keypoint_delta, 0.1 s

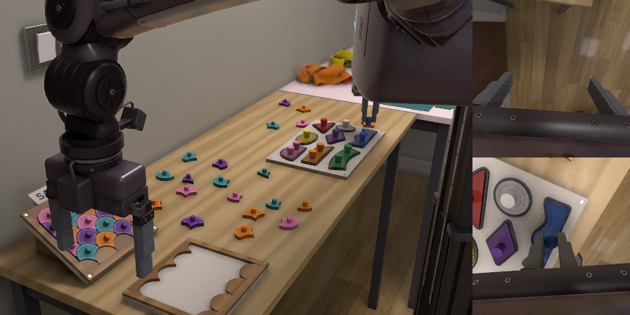R 402 540 1533, 0 100 0, 100 0 -4, 18. L -157 373 561, 0 100 0, 89 0 -46, 110. Base. Camera 609, 1 40 92, 100 -1 0

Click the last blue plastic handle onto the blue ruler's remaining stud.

R500500499518500500483500502 L500500499501500501501500501 B500500500
